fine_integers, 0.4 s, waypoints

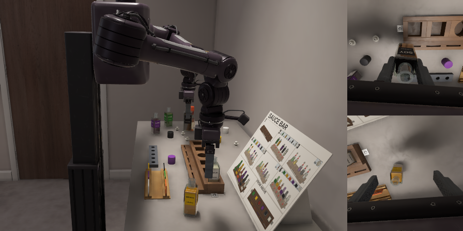R 311 -371 1057, 0 0 -100, -19 -98 0, 110. L 321 207 1041, 0 0 -100, -10 -99 0, 39. Base. Camera 137 -1172 1432, 8 96 -27, 100 -8 3
31051,-37136,105659,-31254,3032,7,11000,32074,20702,104124,-31356,1635,-50,3931,0,0,0

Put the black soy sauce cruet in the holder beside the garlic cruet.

31017,-37237,105609,-31240,3029,19,11000,35142,6206,103245,-31415,917,-81,2934,16,7,4
